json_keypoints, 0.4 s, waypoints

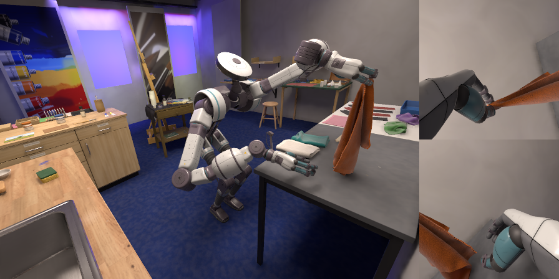R 754 -140 891, 61 74 -29, 77 -64 1, 43, tips 21 26 153, 30 90 154, 6 90 154. L 869 -3 1264, 51 75 -41, -83 56 0, 0, tips 23 -47 153, 32 -64 155, 5 -57 153. Base. Camera 1065 -971 1407, -72 57 -41, 65 76 -8
{"right": {"points": [681.0, -228.3, 926.2, 730.0, -119.8, 890.9, 778.9, -160.3, 891.6], "thumb": [21.2, 26.1, 153.3], "index": [30.1, 90.2, 154.4], "middle": [5.8, 89.8, 154.3]}, "left": {"points": [808.0, -93.8, 1313.7, 861.1, 2.3, 1264.3, 877.7, -8.9, 1264.3], "thumb": [23.0, -46.6, 153.5], "index": [32.0, -63.8, 155.2], "middle": [5.1, -57.4, 153.1]}, "base": [0.0, 0.0, 0.000]}

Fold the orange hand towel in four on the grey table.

{"right": {"points": [680.6, -227.6, 926.9, 729.7, -119.3, 891.5, 778.5, -159.7, 892.1], "thumb": [21.4, 25.9, 153.3]}, "left": {"points": [807.9, -93.7, 1313.7, 860.9, 2.5, 1264.3, 877.5, -8.8, 1264.3], "thumb": [25.1, -76.4, 141.0], "index": [29.1, -43.5, 146.1], "middle": [6.5, -50.7, 149.4]}, "base": [-0.2, -0.1, 0.000]}
